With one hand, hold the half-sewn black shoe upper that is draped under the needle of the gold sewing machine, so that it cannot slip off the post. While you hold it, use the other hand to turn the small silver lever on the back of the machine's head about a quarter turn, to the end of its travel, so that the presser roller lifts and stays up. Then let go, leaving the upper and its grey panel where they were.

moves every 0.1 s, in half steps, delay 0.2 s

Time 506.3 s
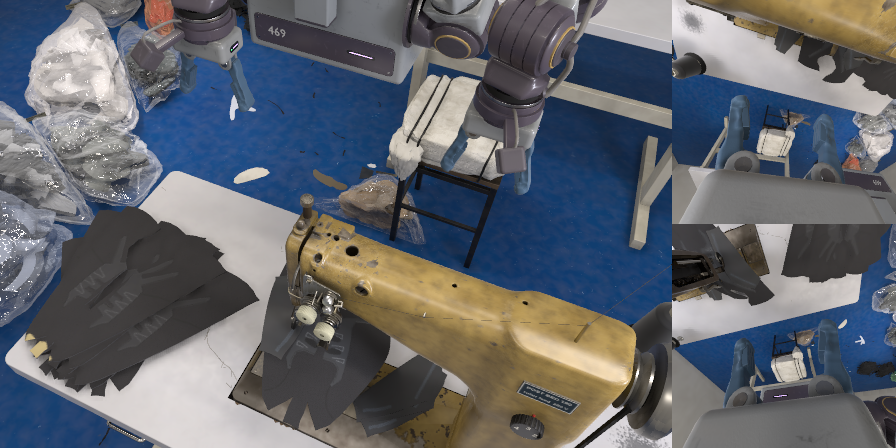C551 R466617398500600500409500542072e454559462 L549617364500600500409500542072e535560421

hold
B501498503
B502493509
B504486519
B506479529
B509473538
B511467547
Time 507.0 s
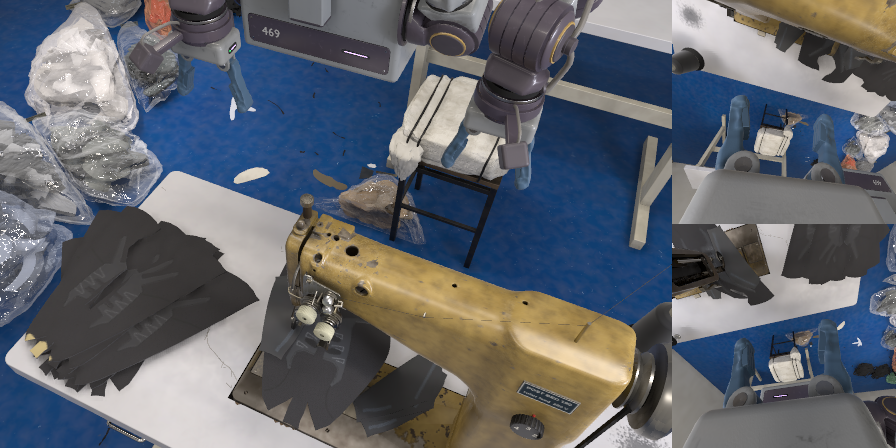C551 R465617397500600500407500537072e449559460 L549617367500600500407500537072e533560423

B513461554
B515456561
B516452567
B518449572
B519446576
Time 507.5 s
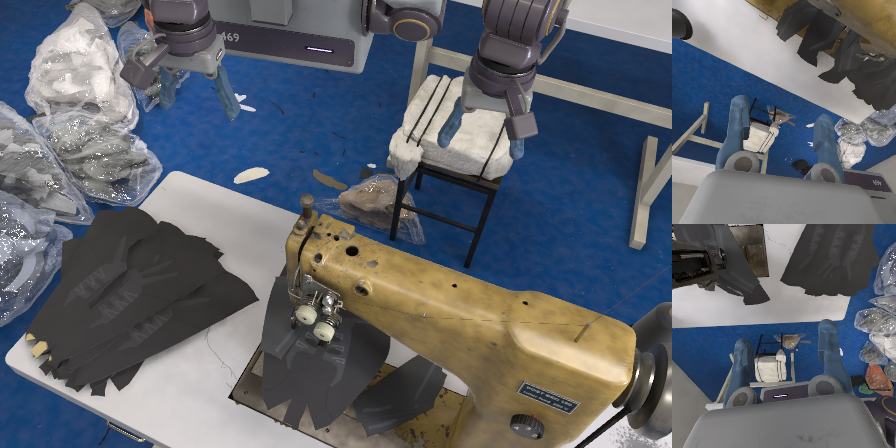C551 R461617391500600500401500516072e432559449 L549617380500600500401500516072e521560431

B520444579
B521443581
B521443581
B521443581
B520445579
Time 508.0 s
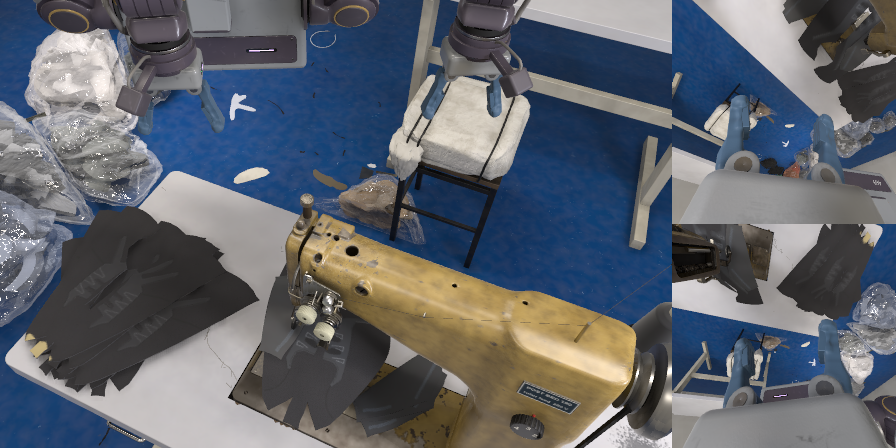C551 R457617381500600500401500487072e412559428 L545617396500600500401500487072e503560437

B519447575
B518450571
B516453566
B514458560
B512463553
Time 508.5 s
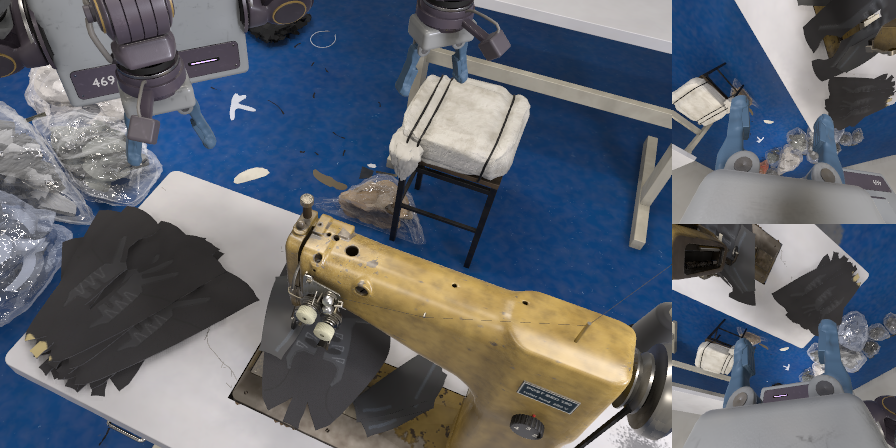C551 R456617371500600500408500460072e400559404 L536617410500600500408500460072e485560438

B510468545
B508474536
B506481527
B504487518
hold
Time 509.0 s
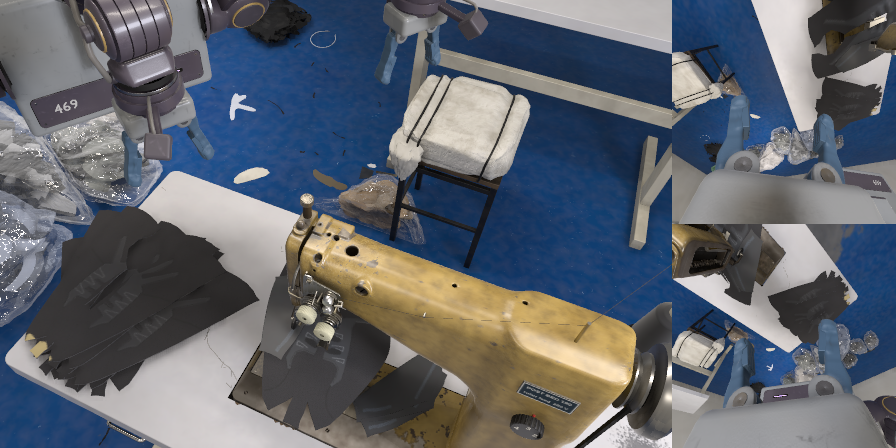C551 R457617365500600500416500446072e397559389 L530617417500600500416500446072e475560436

hold
hold
hold
hold
hold
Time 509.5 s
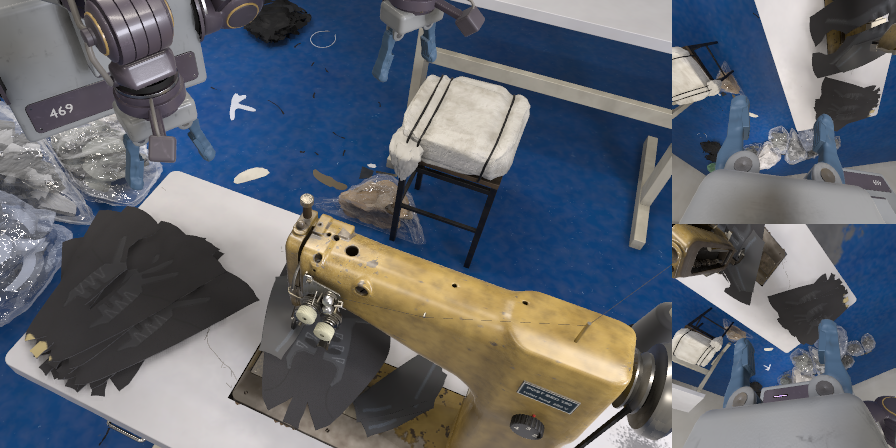C551 R457617365500600500417500445072e396559388 L529617417500600500417500445072e474560436

R496524493503502493464 L494518493492504500464
R490552484505506485500 L488540484484510499500e479502488
R484586473507510474500 L478566474473516498500
R483608467508512463500 L475580469467520497500
R484620465509514457500 L472588465462522496500
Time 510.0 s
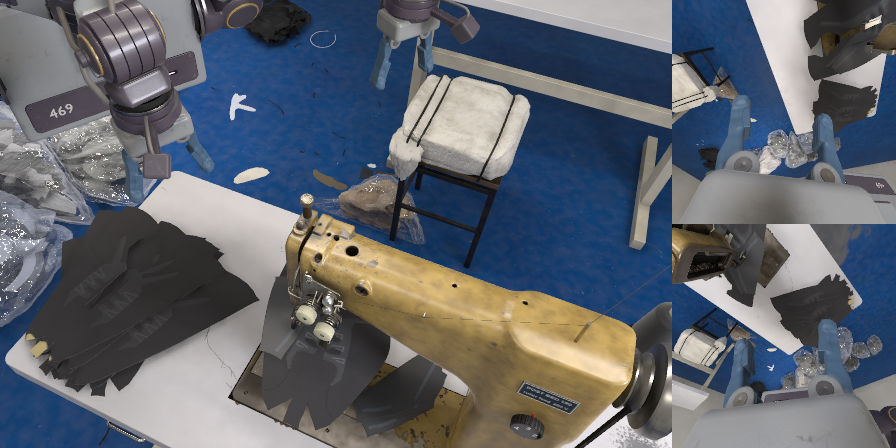C551 R456624362507600502415507447067e392560380 L528623415500600492414496449063e472560434

R486622464511514455500 L472586465460522496500
R488616466511514455500 L472582463458524495500
R491612467513516454500 L472578463458524495500
R495606468513516454500 L472574463458524497500
R497602468513516454500 L472570463458524497500
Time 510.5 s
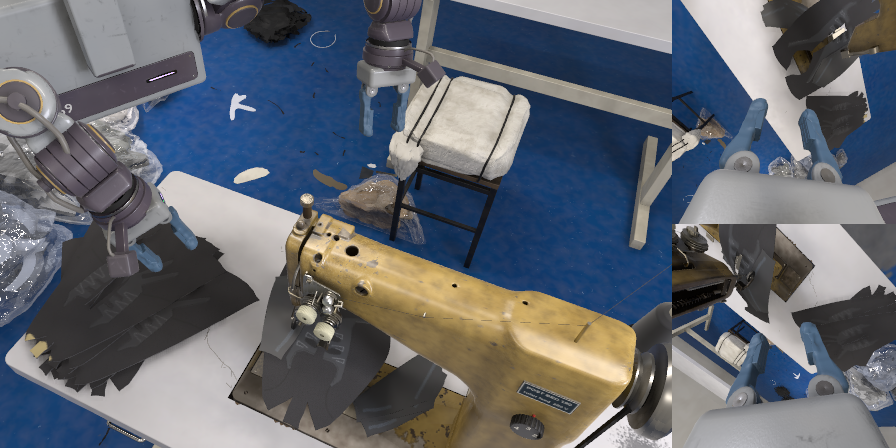C551 R454648355536593507417535456036e380569361 L522640408499594466407486466036e471563429

R502596471511516455500 L472564463458524497500
R506590470511516455500 L474560463458522497500e583524515
R510584471511516455500 L474556463458522497500e590530519
R513578473510516453500 L474552463456524497500e599542522
R515572474510516453500 L474548463456524497500e602550529
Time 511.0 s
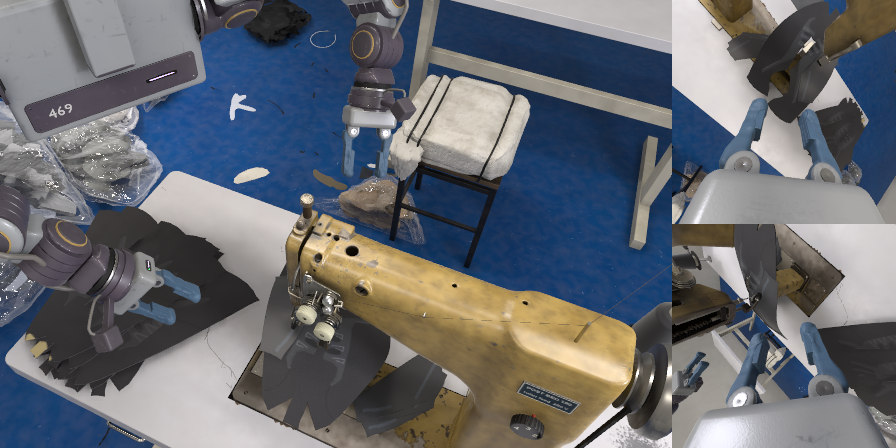C551 R455671348568573509431567471036e369593343 L516657399491577437402481490036e487569429

R519566473511516455500 L475544462456524497500e604560535
R523560475511516455500 L476540464458524497500e602566545
R526554478511516455500 L476534464458524497500e597574553
R529548482510518453500 L478528464458524497500e587582553
R533544483510518453500 L478524464457524499500e576590549
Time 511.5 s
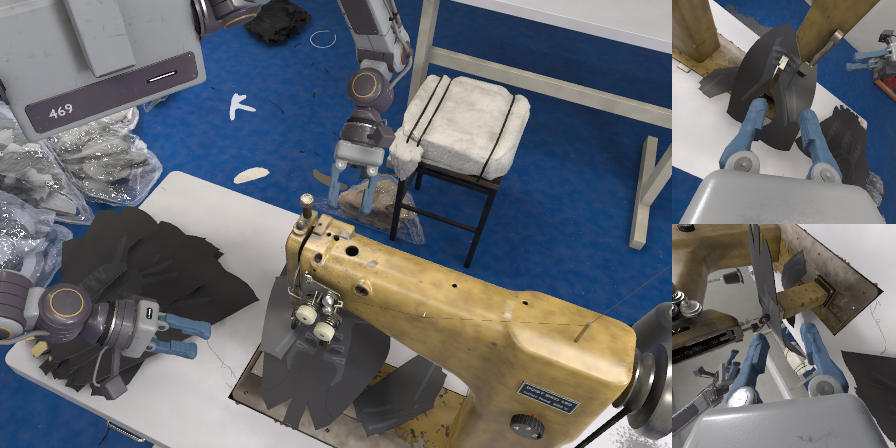C551 R459685343588546505455588485036e367618339 L510667390479555419402484514036e509582436

R535538484510516453500 L480520465457524499500e564592548
R538530488511516455500 L480516465458522497500e553594546
R539522490510514459500 L483512471462520496500e542590544
R535516492508512463500 L486508474467518497500e530578534
R530510496506510470500 L491504479473514498500e520564524
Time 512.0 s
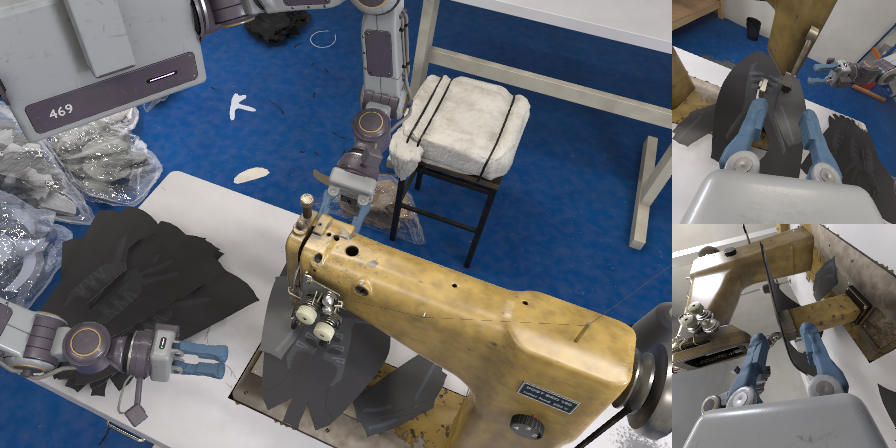C551 R467693340599515496485599497036e373641344 L505671382465530411406494535036e522601446

R522506497504508479500 L495502485479510498500e512548516
R514502499501506487500
hold
L500500500498502500500
R500500500500500498500
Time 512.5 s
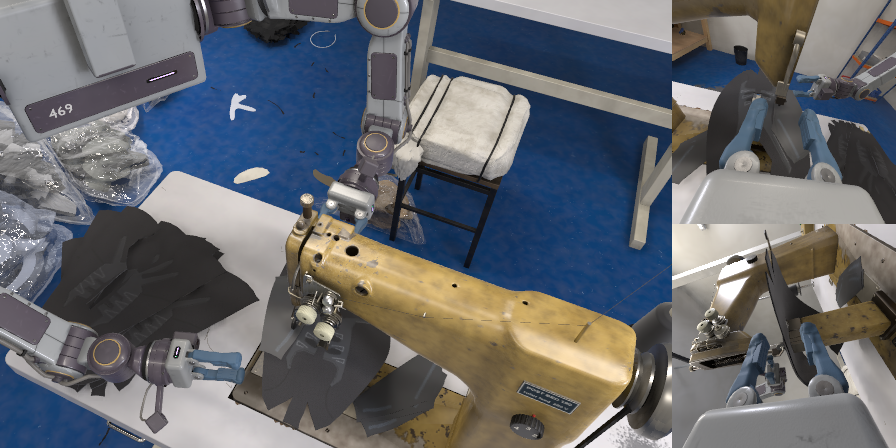C551 R472695339600501492499600500036e378652350 L504672380459518411409500542036e525610449

hold
hold
R516498499 L499500494
R532498497 L495500487
R554496494 L493500479
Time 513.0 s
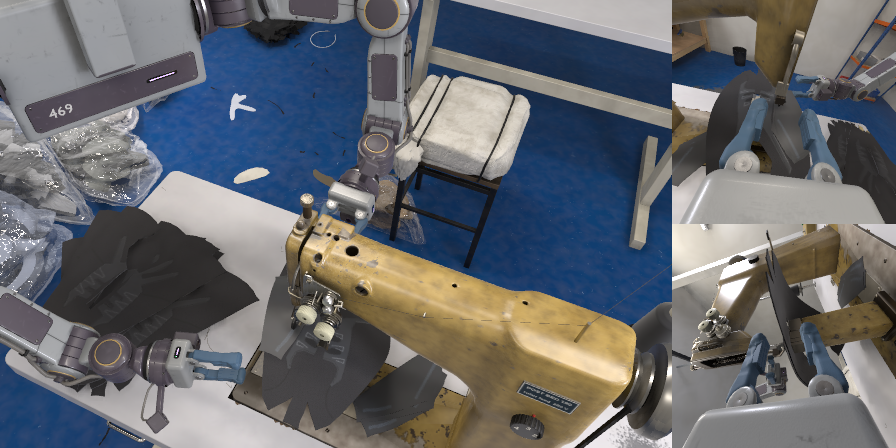C551 R472694339600500492500600500036e378652351 L503672379458517411409500542036e525611449

R566494492 L493502475
R568494491 L490502473500498500500
R561496491 L490502472
R548496494 L490500472
R536498494500500502464 L490500472
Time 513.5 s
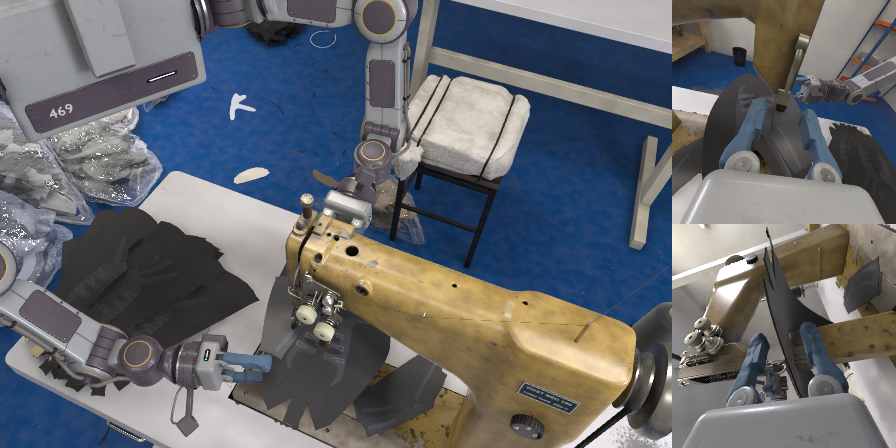C551 R485693337600499492501600500036e389655355 L501672374459517411409500542036e524612446

R522498497 L491502475
L491502477
R502500500500500500500 L494502483
L495500487
hold
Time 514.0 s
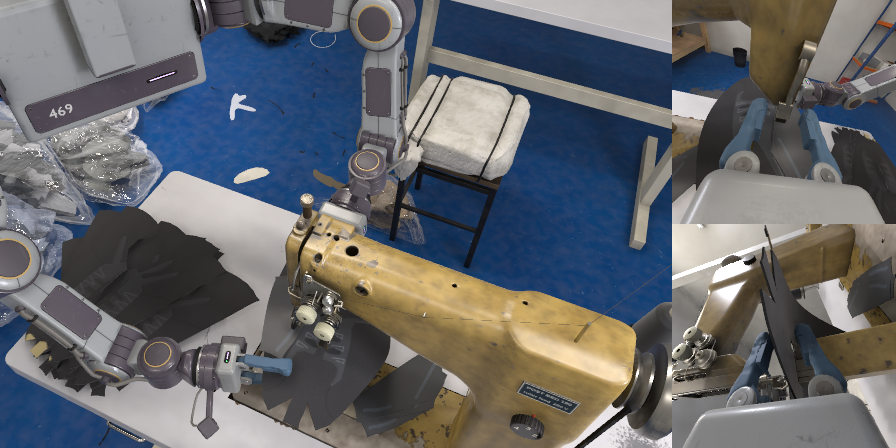C551 R490693337600500492500600500016e393655357 L500673369459517411409500542036e523613442

hold
hold
L500500500500498500477
hold
hold
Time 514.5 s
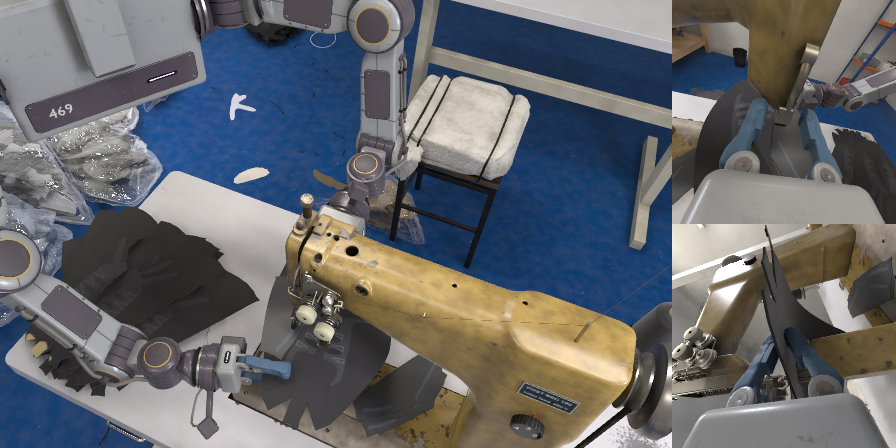C551 R490693337600500492500600500002e393655358 L499673368459517410409500542036e522613442

hold
hold
hold
L500500500500500500495
hold
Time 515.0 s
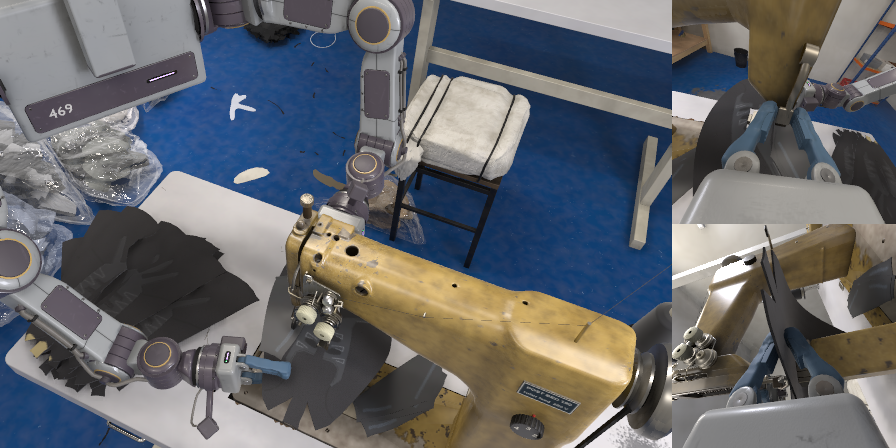C551 R490693337600500492500600500002e393655358 L499673368460517410409500541016e522613442

hold
L504500507507500496500
L507498513517500492500
L511494522526502488500
L513490530533502485500
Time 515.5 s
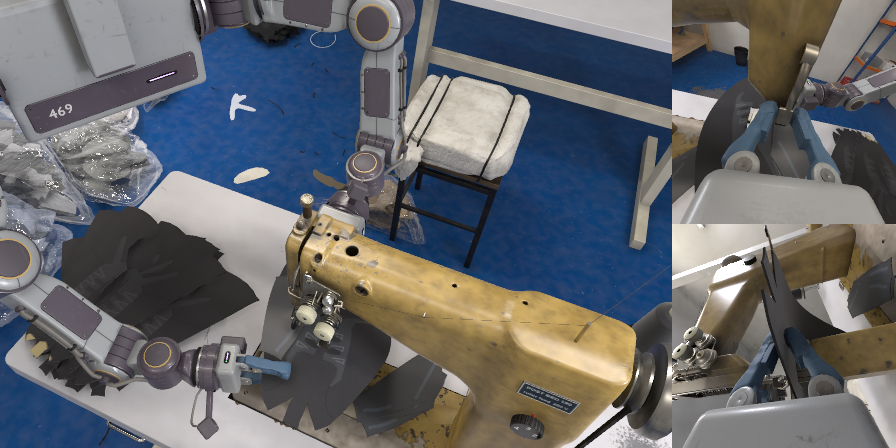C551 R490693337600500492500600500002e393655358 L500673368460522411409500541016e522609442

L515486533539500483500
L515480533541500481500
L515476532541500481500
L513468530539500481500
L512464526539500481500
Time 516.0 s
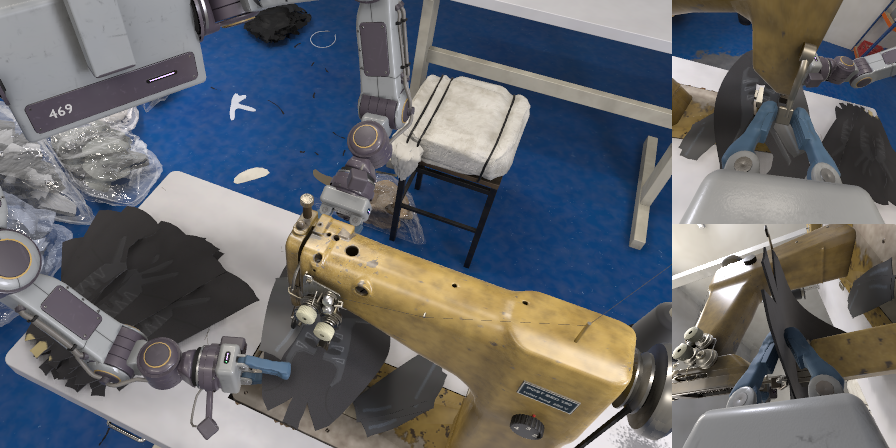C551 R490693337600500492500600500002e393655358 L503670375465552422409500541016e516588442

L511462522539500481500
L508462517541500483500
L507462513541500481500
L504460509541500481500
L503460505539500481500
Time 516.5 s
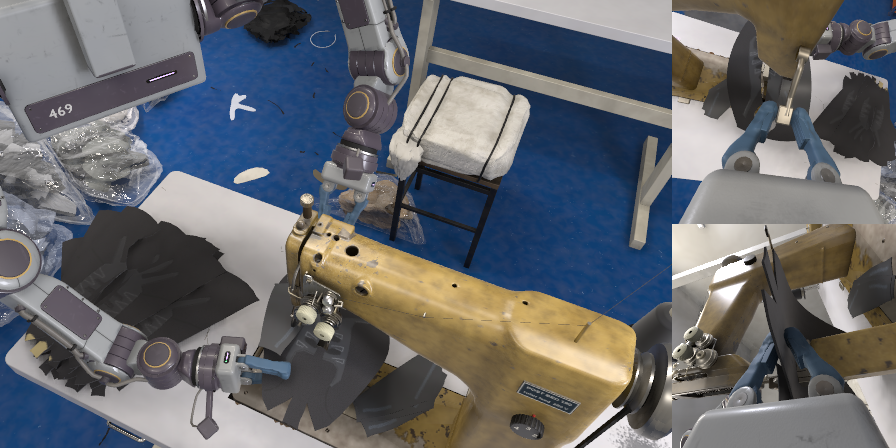C551 R490693337600500492500600500002e393655358 L505662380474578443409500541016e500570441

L500464502535500484500
L500470500532500485500
L500476498526500488500
L500482498521500491500
L500486498
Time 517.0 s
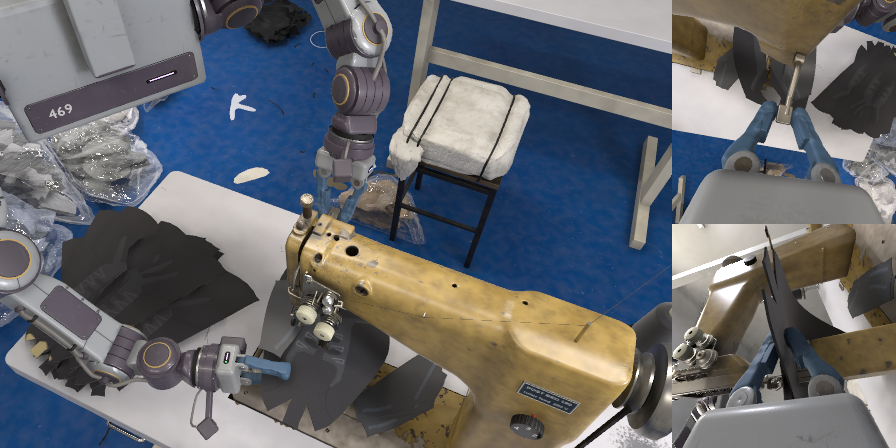C551 R490693337600500492500600500002e393655358 L505655381485593467409500541016e486563436

hold
L500488498
hold
hold
hold
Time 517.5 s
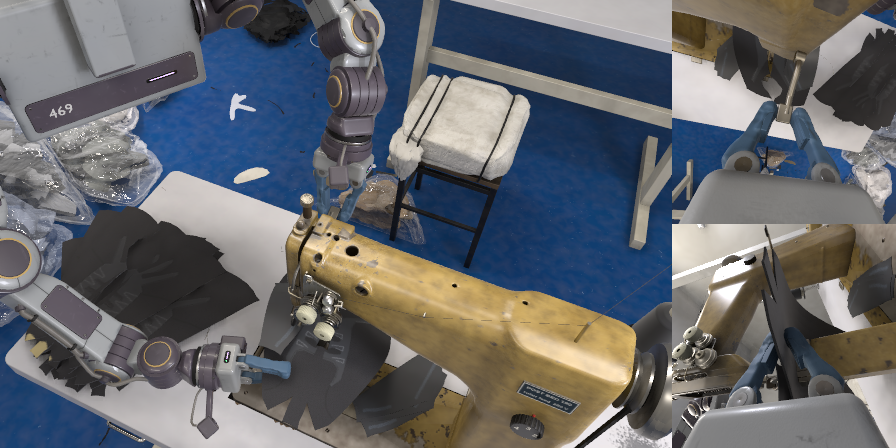C551 R490693337600500492500600500002e393655358 L505655381487595472409500541016e484563435

L500498498498502500540
L500500498496502501540
L500498500498500500540
R500500500500500500540 L500496502498500500540
R500496500500500500540 L501488506500500500540
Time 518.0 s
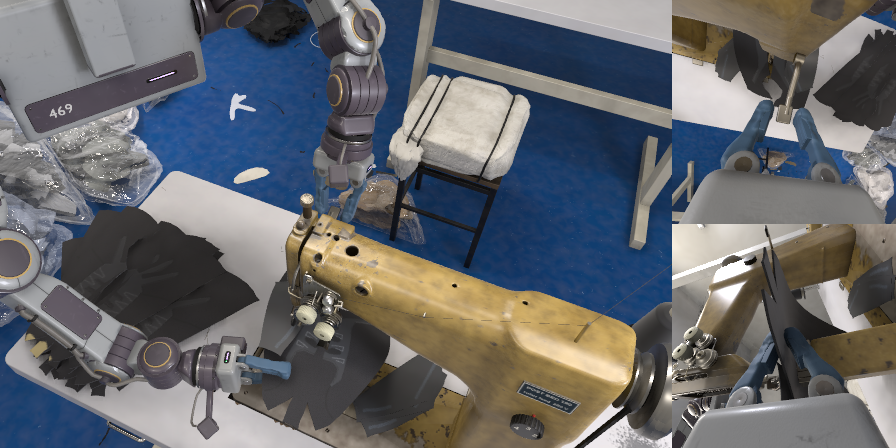C551 R490693337600500492500600500002e393655358 L505654380487595471409500541031e484563436

R500492500500500500540 L504480509500500500532
R500490500500500500540 L505472515
R500488500500500500540 L507468521
R500488500500500500540 L510466528
R498490500500500500540 L511468532
